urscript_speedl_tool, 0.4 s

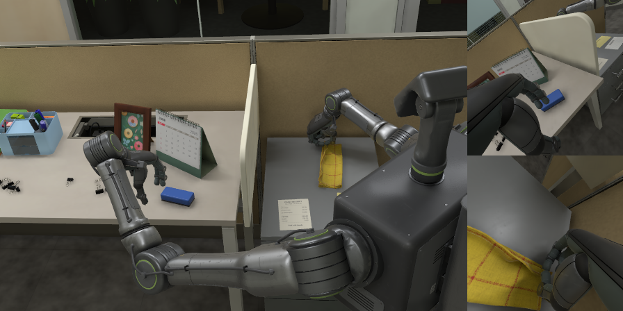R 271 1293 1721, 35 93 13, -88 28 39, 0, tips 20 46 127, 23 64 129, 7 53 78, -12 50 68, -26 48 63. L -301 1015 1184, 7 100 -4, -40 -1 -92, 66, tips 18 -13 148, 28 -97 149, 8 -97 149, -12 -48 79, -25 -47 71. Camera 1307, -4 61 79, 100 7 0

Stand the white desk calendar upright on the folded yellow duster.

speedl(in_tool([0.000, 0.000, 0.000, 0.00, 0.00, 0.00]), a=5) # right
rq_move(221) # right
set_thumb([0.000, -0.021, 0.002]) # right
set_index([-0.002, 0.025, 0.004]) # right
set_middle([0.000, -0.001, 0.012]) # right
set_ring([0.000, -0.002, 0.017]) # right
set_little([-0.001, -0.002, 0.009]) # right
speedl(in_tool([0.000, 0.000, 0.000, 0.00, 0.00, 0.00]), a=5) # left
rq_move(107) # left
set_thumb([0.000, 0.000, 0.000]) # left
set_index([0.000, 0.000, 0.000]) # left
set_middle([0.000, 0.000, 0.000]) # left
set_ring([0.000, 0.000, 0.000]) # left
set_little([0.000, 0.000, 0.000]) # left
